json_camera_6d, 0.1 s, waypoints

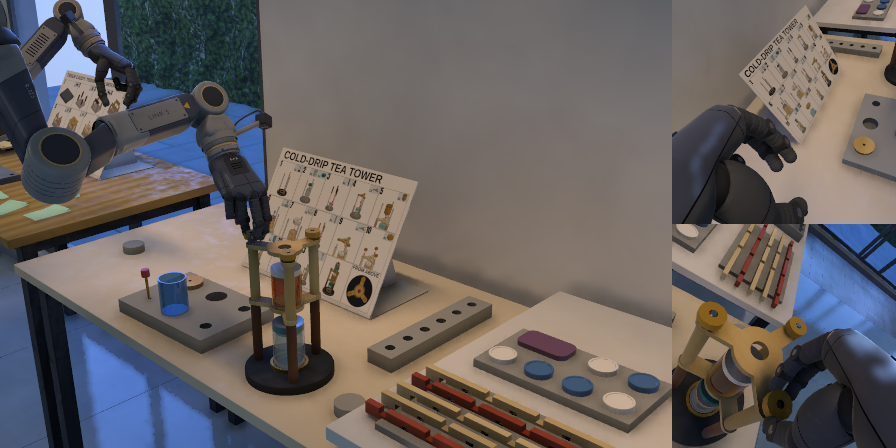R -148 13 1426, 3 94 35, 56 28 -78, 20, tips 15 29 124, 24 63 124, 6 64 125, -10 43 56, -22 42 51. L -506 -285 1883, 3 100 -8, -100 3 -2, 32, tips 15 -24 124, 24 -70 125, 6 -70 125, -10 -40 66, -21 -39 60. Base. Camera 772, -2 -94 -35
{"right": {"position": [-0.148, 0.013, 1.426], "rotation": [0.826, -0.222, 0.519, 0.563, 0.276, -0.779], "gripper": 0.020, "thumb": [0.015, 0.029, 0.124], "index": [0.024, 0.063, 0.124], "middle": [0.006, 0.064, 0.125], "ring": [-0.010, 0.043, 0.056], "little": [-0.022, 0.042, 0.051]}, "left": {"position": [-0.506, -0.285, 1.883], "rotation": [0.016, -0.084, -0.996, -0.999, 0.028, -0.018], "gripper": 0.032, "thumb": [0.015, -0.024, 0.124], "index": [0.024, -0.070, 0.125], "middle": [0.006, -0.070, 0.125], "ring": [-0.010, -0.040, 0.066], "little": [-0.021, -0.039, 0.060]}, "base": [0.000, 0.000, 0.000]}

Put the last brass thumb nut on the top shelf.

{"right": {"position": [-0.148, 0.015, 1.425], "rotation": [0.935, -0.142, 0.326, 0.355, 0.316, -0.880], "gripper": 0.005, "thumb": [0.016, 0.042, 0.121], "index": [0.023, 0.059, 0.123], "middle": [0.006, 0.059, 0.123], "ring": [-0.010, 0.043, 0.055], "little": [-0.021, 0.041, 0.052]}, "left": {"position": [-0.506, -0.285, 1.881], "rotation": [0.013, -0.080, -0.997, -0.999, 0.028, -0.016], "gripper": 0.033, "thumb": [0.015, -0.023, 0.124], "index": [0.024, -0.071, 0.125], "middle": [0.006, -0.070, 0.125], "ring": [-0.010, -0.040, 0.065], "little": [-0.021, -0.039, 0.060]}, "base": [0.000, 0.000, 0.000]}
